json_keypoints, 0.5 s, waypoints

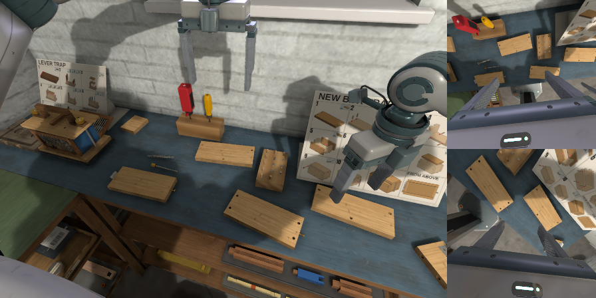R 478 -349 213, 0 0 -100, 57 -82 0, 92. L 592 -3 376, 0 0 -100, 0 -100 0, 128. Base. Camera 123 -168 636, 67 23 -70, 29 -96 -4
{"right": {"points": [478.4, -349.0, 333.5, 445.8, -302.9, 213.6, 510.3, -394.7, 213.3]}, "left": {"points": [592.1, -3.7, 496.4, 591.9, -77.3, 376.2, 591.9, 70.7, 376.6]}, "base": [0.0, 0.0, 0.000]}

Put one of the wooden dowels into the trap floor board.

{"right": {"points": [535.2, -258.8, 270.7, 523.2, -244.2, 150.6, 547.8, -273.8, 150.8]}, "left": {"points": [593.4, 59.7, 495.7, 593.2, -14.0, 375.5, 593.1, 134.0, 375.9]}, "base": [0.0, -0.1, 0.000]}
